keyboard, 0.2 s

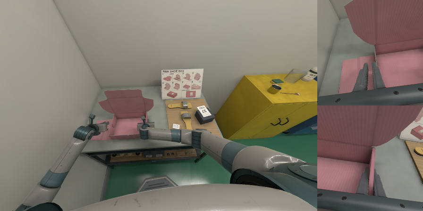R -101 807 501, -5 64 76, 100 0 7, 9. L -405 718 421, -3 73 68, 100 -1 6, 13. Base. Head -8 50. Camera 834, 0 77 64, 100 0 0

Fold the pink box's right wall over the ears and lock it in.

R> d24 f1 s2 e1 j1 x9 L> a33 f6 w10 k11 e1 l3
